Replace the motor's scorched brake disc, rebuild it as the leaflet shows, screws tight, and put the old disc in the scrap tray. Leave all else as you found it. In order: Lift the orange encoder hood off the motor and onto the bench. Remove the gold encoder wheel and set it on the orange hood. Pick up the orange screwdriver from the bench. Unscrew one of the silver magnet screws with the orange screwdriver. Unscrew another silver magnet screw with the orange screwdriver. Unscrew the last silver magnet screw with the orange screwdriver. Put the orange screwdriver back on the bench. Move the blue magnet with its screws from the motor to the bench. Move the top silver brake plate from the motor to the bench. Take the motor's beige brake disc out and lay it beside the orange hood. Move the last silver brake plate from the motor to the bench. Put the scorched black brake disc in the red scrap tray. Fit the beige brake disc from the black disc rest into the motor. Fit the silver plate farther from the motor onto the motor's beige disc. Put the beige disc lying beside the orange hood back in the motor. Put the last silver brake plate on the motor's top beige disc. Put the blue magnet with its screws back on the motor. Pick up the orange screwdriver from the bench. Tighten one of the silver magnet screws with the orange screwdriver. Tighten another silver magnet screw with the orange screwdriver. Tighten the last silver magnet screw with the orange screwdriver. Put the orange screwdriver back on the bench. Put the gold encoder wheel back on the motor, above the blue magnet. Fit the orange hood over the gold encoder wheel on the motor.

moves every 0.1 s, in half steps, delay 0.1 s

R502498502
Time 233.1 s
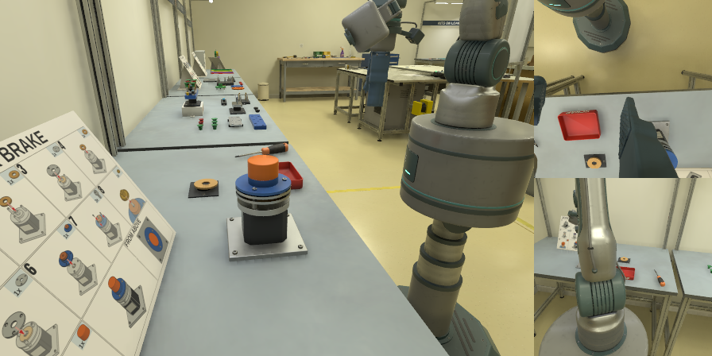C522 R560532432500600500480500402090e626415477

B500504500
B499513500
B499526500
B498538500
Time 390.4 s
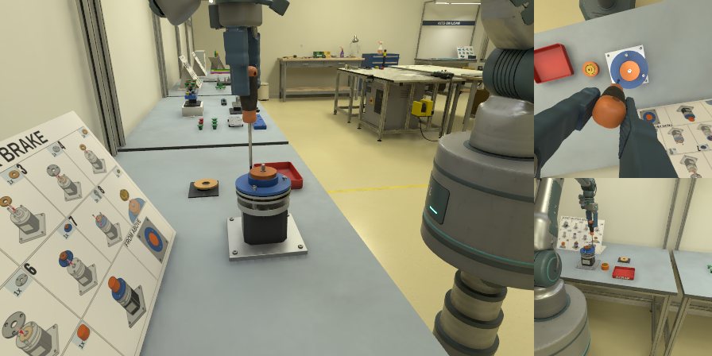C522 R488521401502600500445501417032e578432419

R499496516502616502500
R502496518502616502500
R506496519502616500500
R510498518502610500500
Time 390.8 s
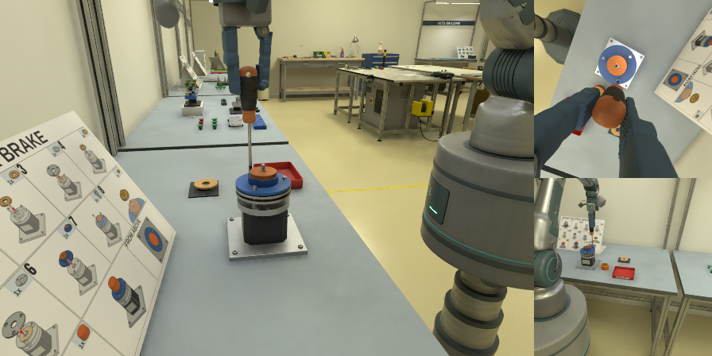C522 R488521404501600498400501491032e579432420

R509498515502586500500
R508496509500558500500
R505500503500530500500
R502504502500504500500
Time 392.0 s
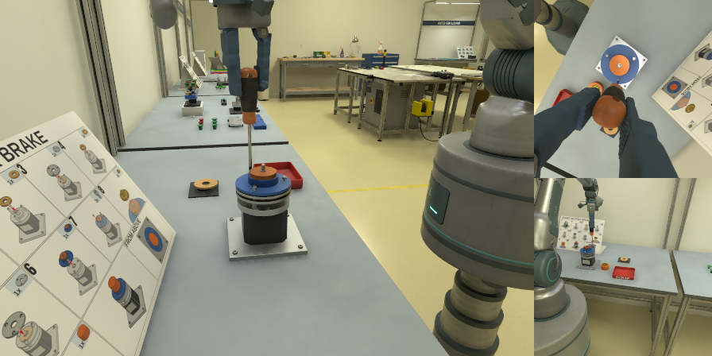C522 R488521402502600500422502437032e578432418

R517498491498386498500
R517498493498386498500
R518498497500386498500
R518498500500386498500
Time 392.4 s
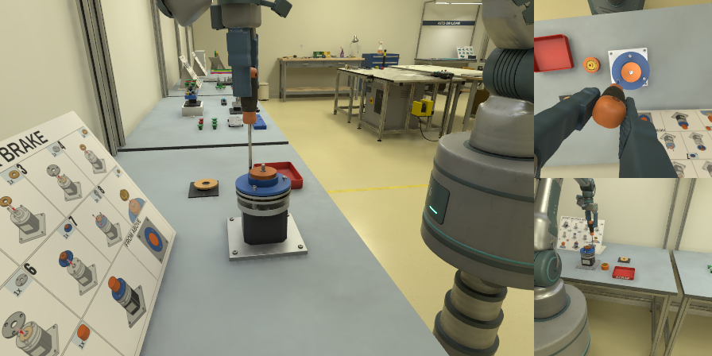C522 R490521399501600501498501400032e580431417

R519498504500386498500
R520498506500386498500
R516498509500386498500
R514498511502386498500
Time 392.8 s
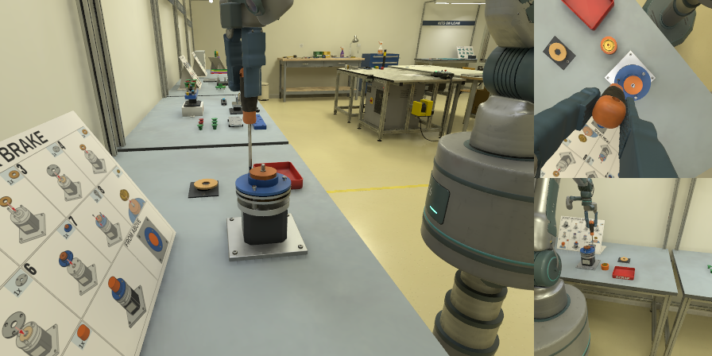C522 R494521400499600502575502434032e584428418

R513498516502388498500
R510498518500388498500
R506500519500386498500
R503500518502386500500
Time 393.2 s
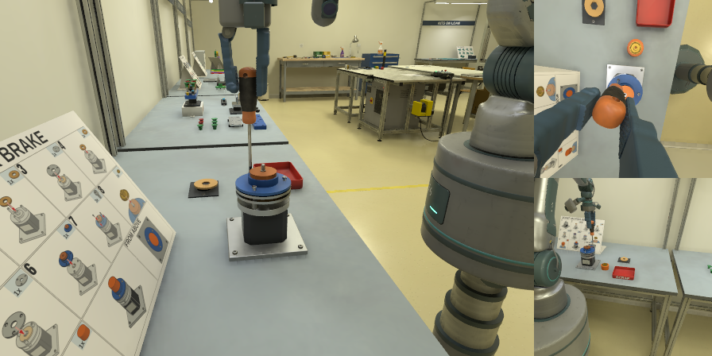C522 R496521403499600501599501515032e586427420

R499500516502386500500
R495500515502386500500
R493500514502386500500
R492500512500394500500
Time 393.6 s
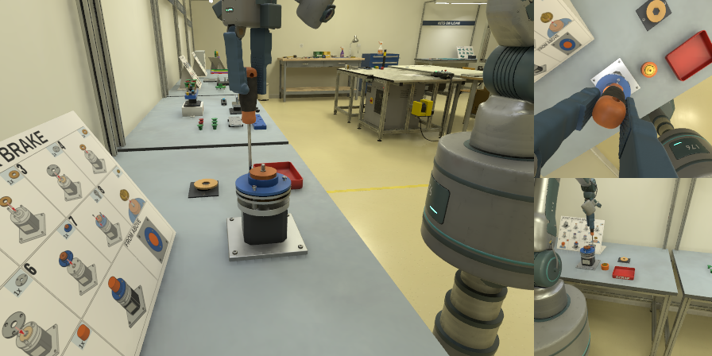C522 R495521406498600500552501585032e585427421

R495500507500436500500
R500500502500478502500
hold
hold
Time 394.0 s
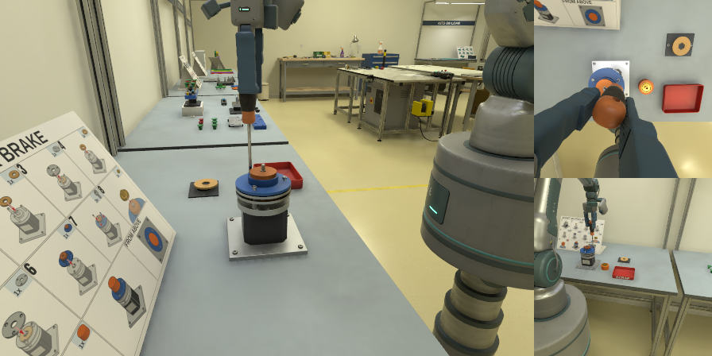C522 R494521408498600499515501599032e585427422

hold
R502496500
R504494499500510500500
R509492496502550500500
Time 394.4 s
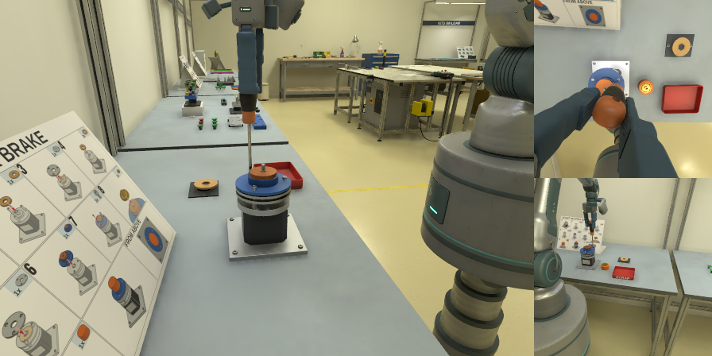C522 R494521407498600499516501599032e585427422

R513494491500594500500
R514494489500612502500
R512496487500614500500
R507496486500616500500
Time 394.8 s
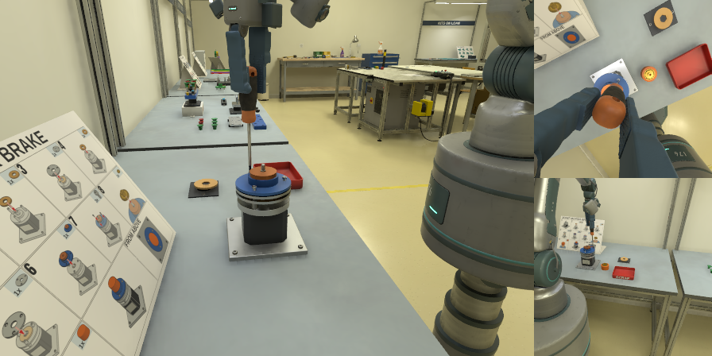C522 R496520405498600501575501566032e587426420

R501498485500616500500
R499498484498616500500
R497498486498610500500
R498496492500582500500
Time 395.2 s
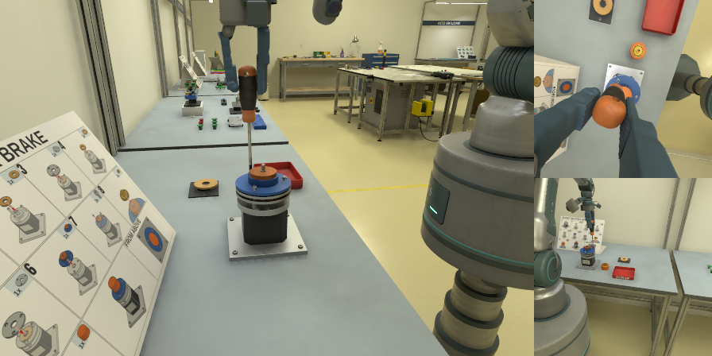C522 R495521402499600502599501484032e585428419

R499498496500552500500
R502502500498524500500
R504504501498502500500
R507502505500470500500
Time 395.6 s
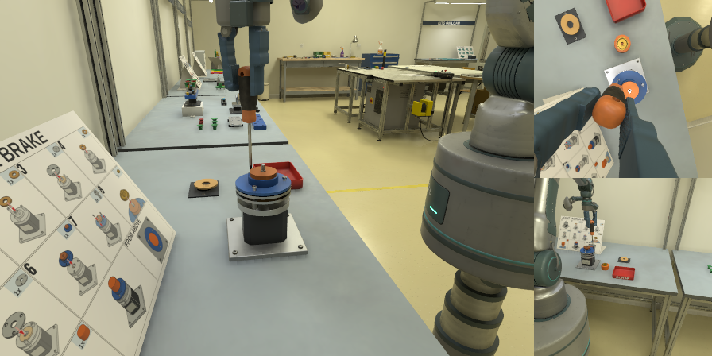C522 R495521401499600502588501453032e584428418

R508502509500438498500
R509502513500414498500
R507500517500398498500
R505500517500392500500
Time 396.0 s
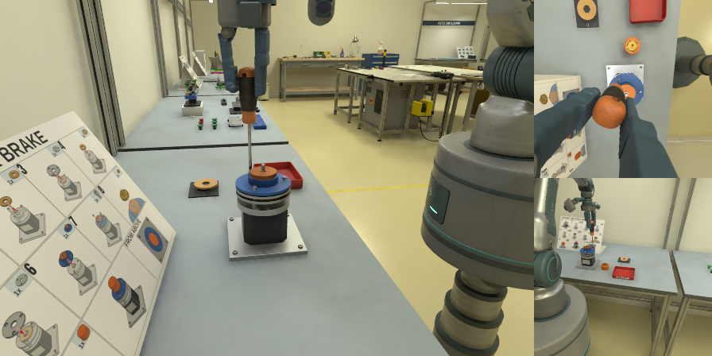C522 R496521402499600501600501501032e586427420

R502500518500392500500
R497500517500392500500
R495500515500390500500
R492500512500390502500
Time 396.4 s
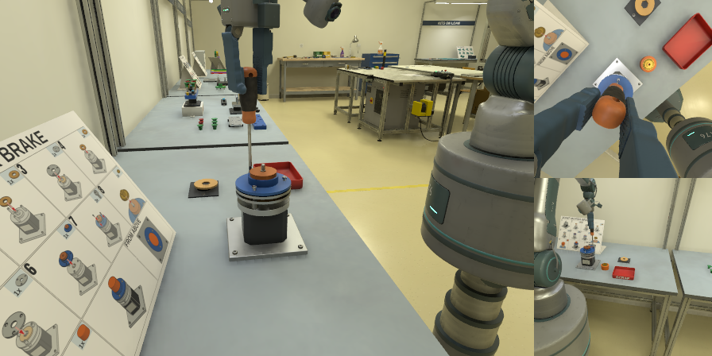C522 R495521406499600499567501574032e585427421

R492500510500400502500
R495500505500438502500
R498500502500476502500
hold
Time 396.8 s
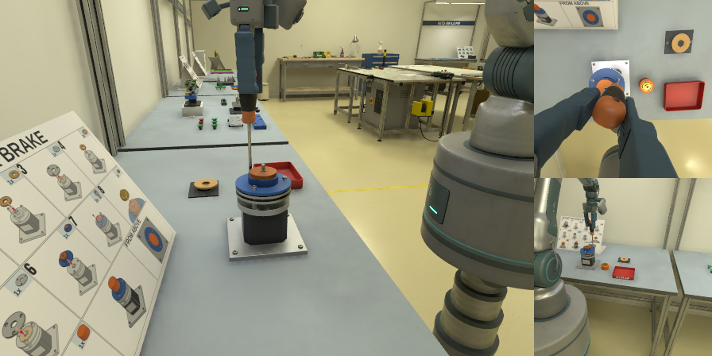C522 R494521408499600499516501599032e584427422

hold
R502496500
R504494499500508500500
R509492496500550500500
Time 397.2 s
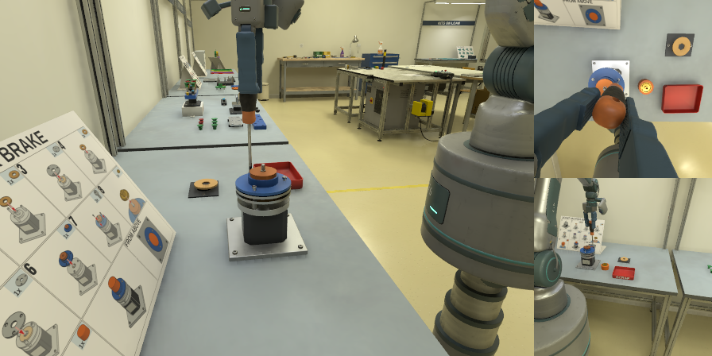C522 R494521407499600499515501599032e585427422

R515494491500594502500
R514496487500612502500
R510496488500616500500
R506496487498616498500
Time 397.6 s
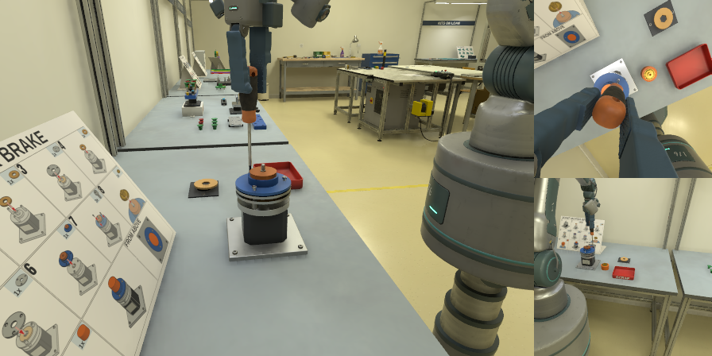C522 R496521405498600501575501566032e586426420

R503498485498616500500
R499496486500616500500
R495496487500614500500
R492498489500614500500
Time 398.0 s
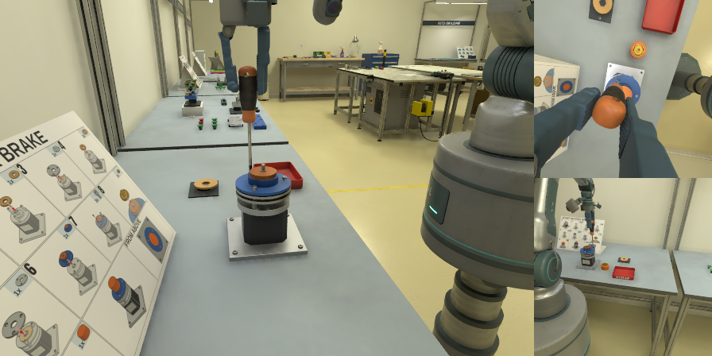C522 R495520402500600502599501484032e585428419

R490498490500616502500
R489496494500616502500
R487496498500616500500
R486498503500616502500
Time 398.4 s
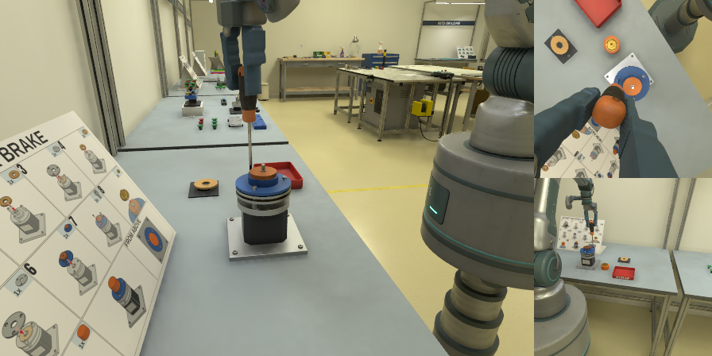C522 R492520399502600502550501414032e581430418

R487498505500616502500
R487498509500616502500
R490498510500616502500
R493498514500616502500
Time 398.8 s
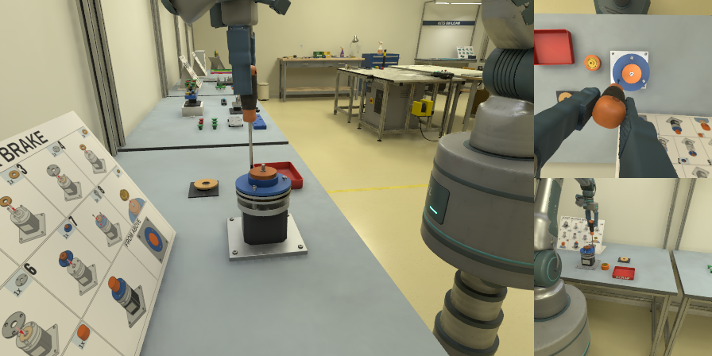C522 R489520400503600500465501406032e578432418

R495498515500616502500
R498498519502616500500
R502498518502616500500
R505498517502616502500
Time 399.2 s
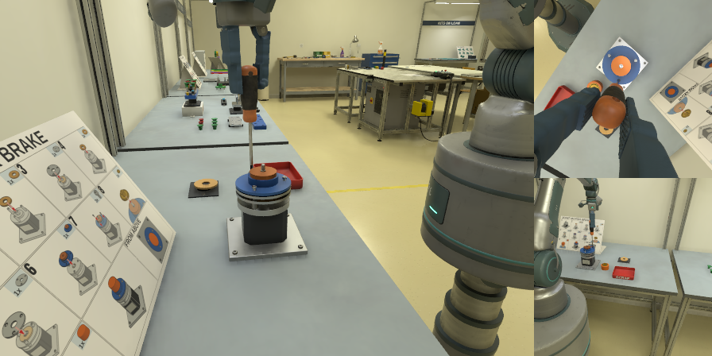C522 R487521404503600498405502468032e578432420

R509498517502612502500
R509498513500588500500
R507498507500558500500
R505500503500528500500
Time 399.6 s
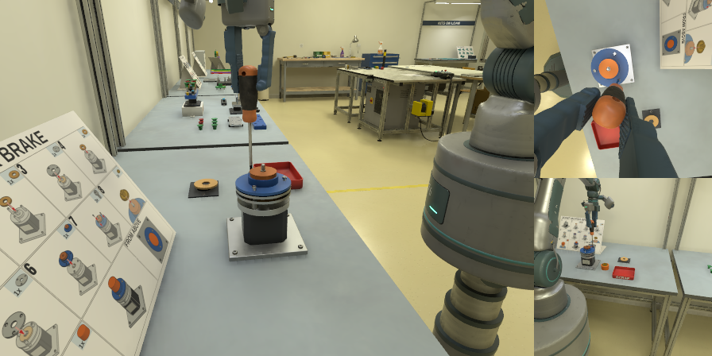C522 R489521407500600497409501541032e580431422

R502504500500504500500
R500504498500470500500
R499502494498438498500
R498500488498410498500
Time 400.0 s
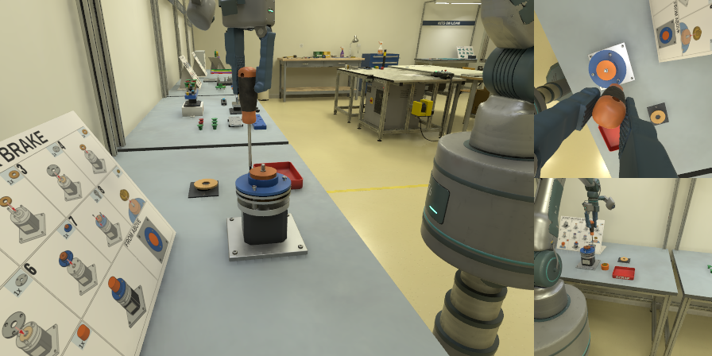C522 R488521406500600498406501533032e579431421

R499498484498392500500
R503498483498386500500
R507498484498386500500
R509498486498386498500
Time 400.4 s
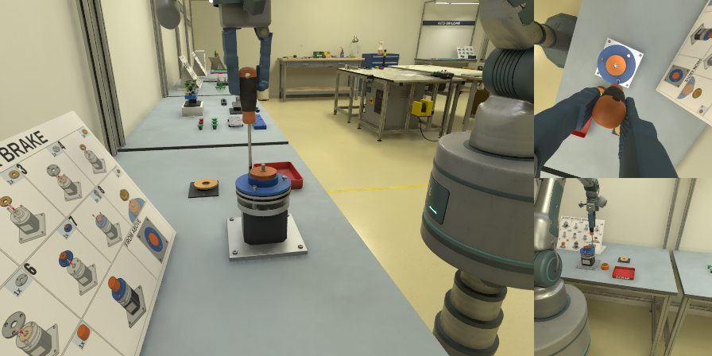C522 R487521403501600499411501455032e578432419

R512500487498386498500
R515500491498386498500
R517500493498386498500
R518500497498386498500
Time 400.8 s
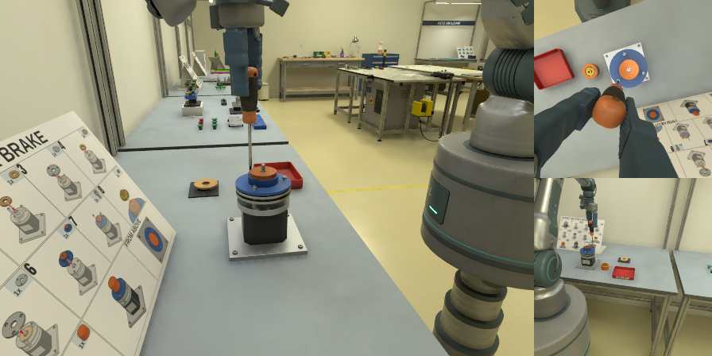C522 R490521400501600501477501403032e580431418

R518500500498388498500
R519500502498388498500
R520500506500386498500
R518500509500386500500
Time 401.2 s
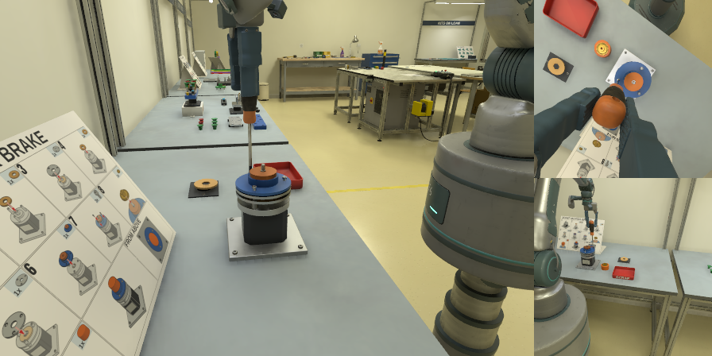C522 R493521400500600502559501419032e583429418

R515500513500386500500
R511500516500386498500
R507500517500386498500
R505500517500386500500
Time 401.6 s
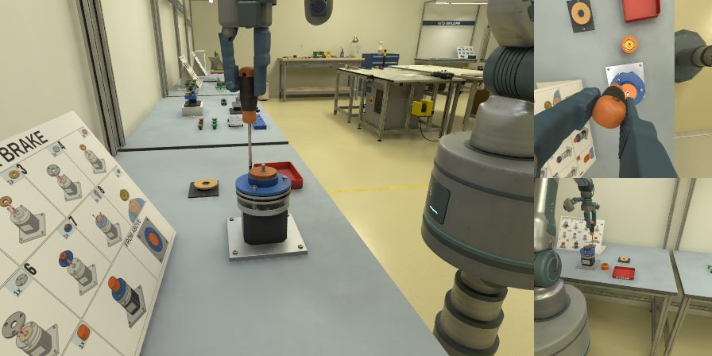C522 R496521402499600501600501494032e586427420

R503500518500386500500
R499500516500386500500
R495500515500388500500
R493500514500388502500
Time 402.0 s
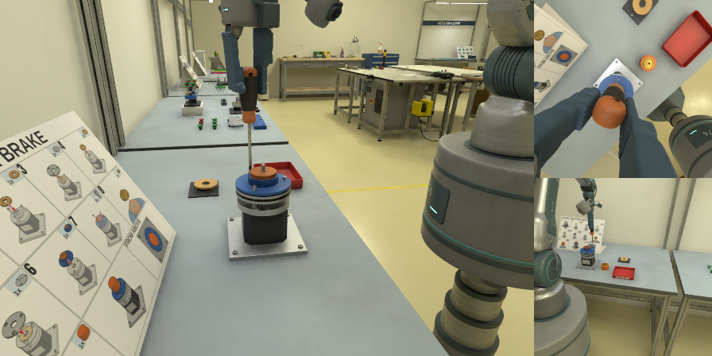C522 R495521406498600499569501572032e586427421

R490502510500394502500
R493502505500434502500
R498502502500478500500
hold
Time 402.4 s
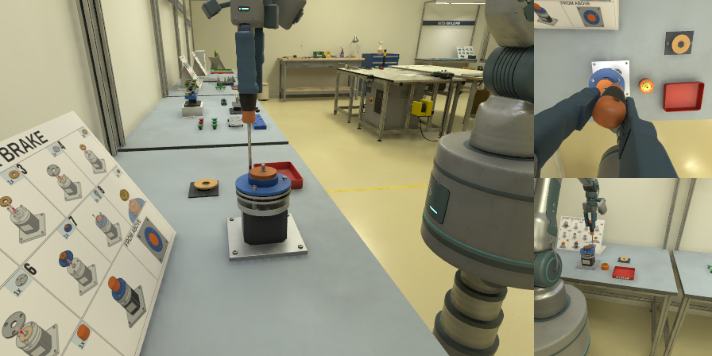C522 R493521408499600499515501599032e584427422

hold
R502480500
R502460502
R504448507496508501500
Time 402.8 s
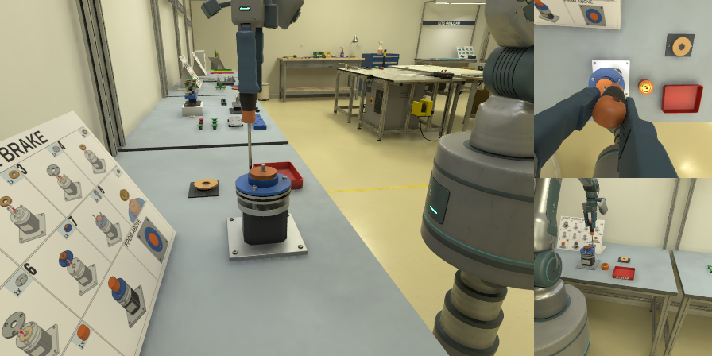C522 R493519407499600499515501599032e585427422

R506454519490518502500
R504488542480540502500
R500524563469562500500
R493542579465572501500
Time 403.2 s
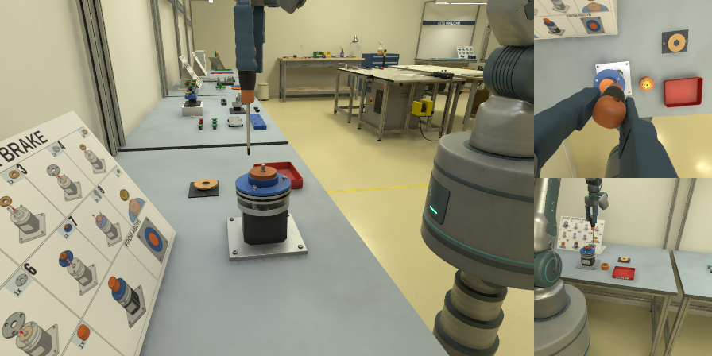C522 R494514413496599488536512593032e588425428

R488544586465576501500
R483544591467580500500
R480542598467580500500
R477542602471576500500
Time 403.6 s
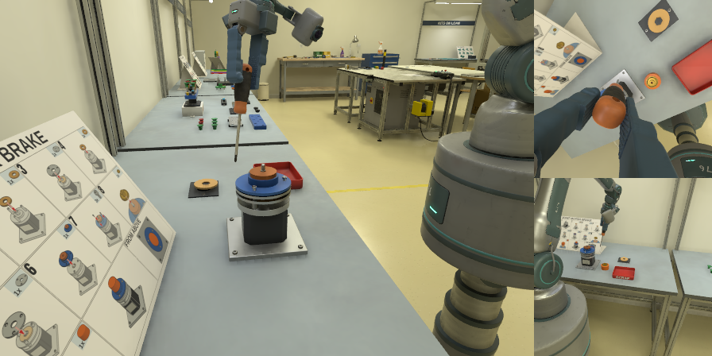C522 R490524433483593468580532551032e587426440

R476542607473574499500
R477542609475572499500
R479540610478568500500
R483540609480564500500
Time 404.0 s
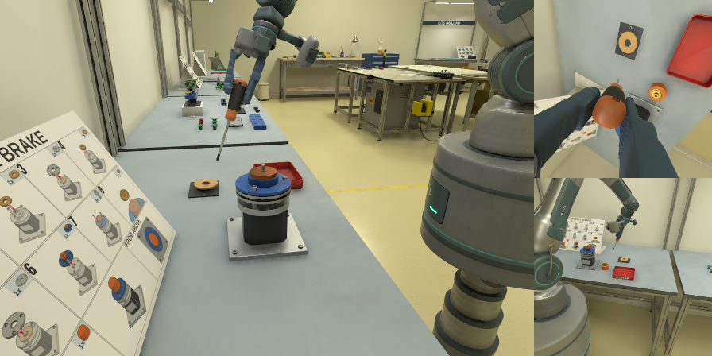C522 R484534456464586464593536493032e584430452

R487542611482562500500
R491542610482560500500
R495542609482558500500
R499542610484556499500
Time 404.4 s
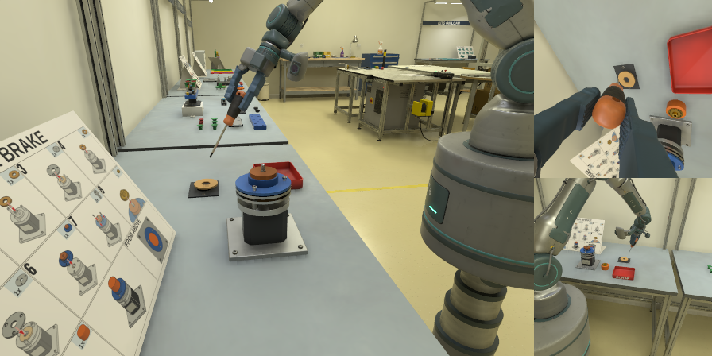C522 R481544481450581471579530447032e582436464

R503542609484556499500
R507540607485552499500
R511540600487546498500
R522534579493536497500
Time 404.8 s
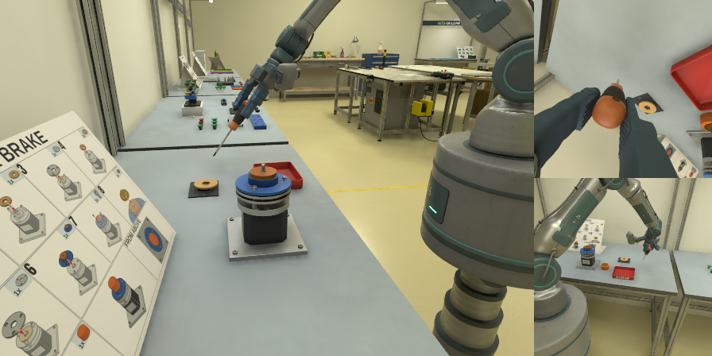C522 R482553506441579483551520416032e580443474

R529528555497522496500
R540522535503510493500
R545522524504504491500
R549526523507504484500
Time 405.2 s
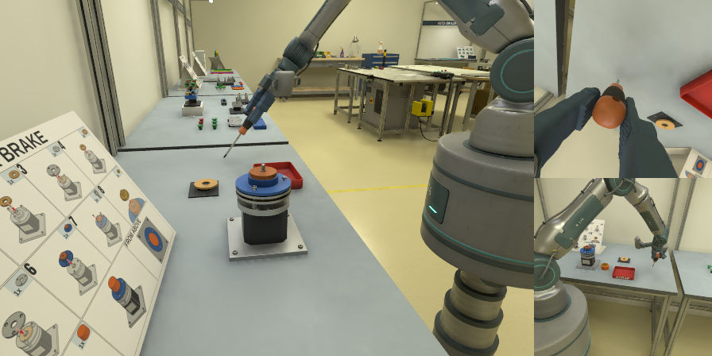C522 R489560518442581490539517409032e582444479

R554536526510504480500
R557546530511504473500
R557554530514506469500
R553562530516508466500
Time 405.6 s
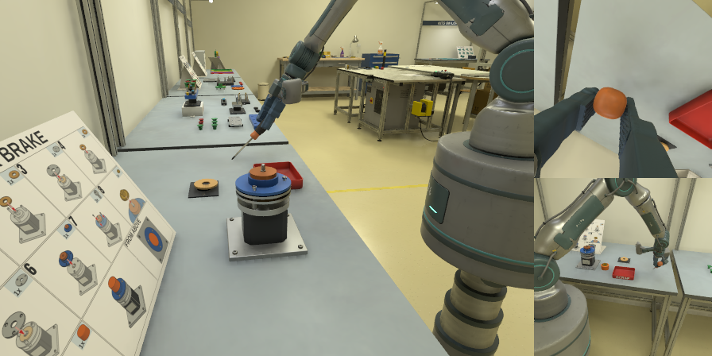C522 R501569525455589498538517409032e582446481

R548564527515508464500
R540562527515506464500
R531558522516504468500
R522548516513504473500
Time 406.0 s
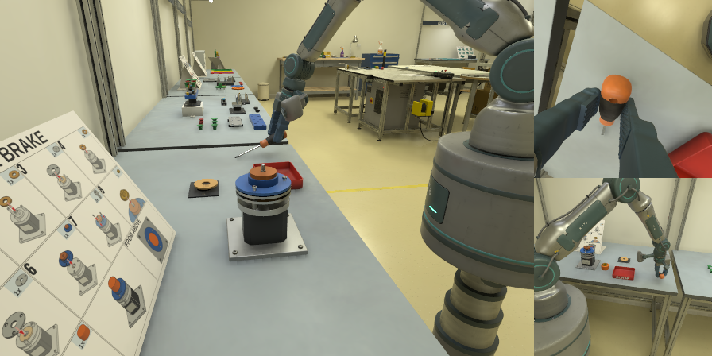C522 R510583531478597509537517409031e575453482

R514538509510504478500
R509530504507502482500
R506522501506502489500
R504510499
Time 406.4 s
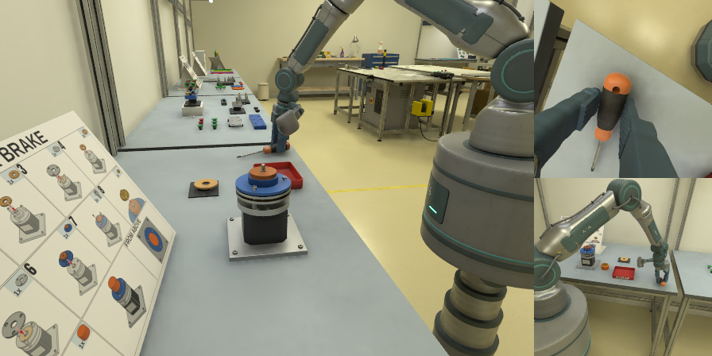C522 R512591533491598516537518409032e571459483

R504506499499500496500
hold
hold
R502498498500500500500
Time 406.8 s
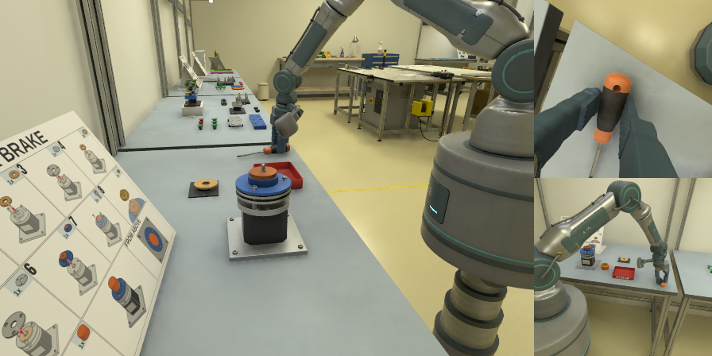C522 R512591534492598516537518409031e570459483

hold
hold
hold
R502496498
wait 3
R502496498500500500540
R502496498500500500540
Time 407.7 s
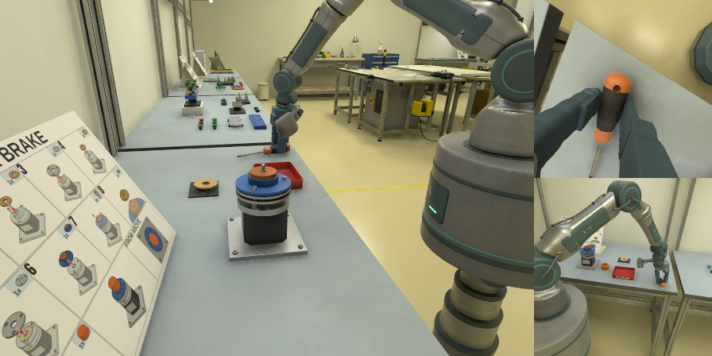C522 R512591533492598516537518409031e571459483

R502496498500500500540
R502496498500500502533
hold
hold
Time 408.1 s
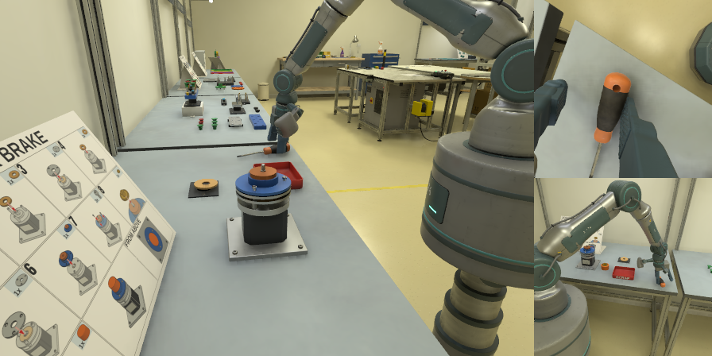C522 R512591533491598516537518409072e571459483

hold
R503488495502500498500
R506474489501500496500
R508450480499498496500
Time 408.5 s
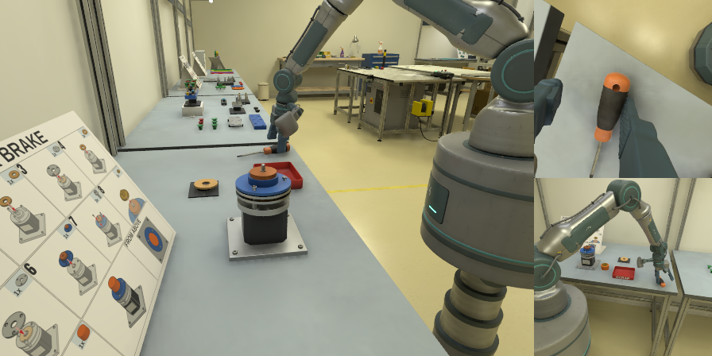C522 R513589533493598517537518409076e571457481

R507426472500496498500
R496428450503488493500
R484450418503476485500
R475470395504468481500
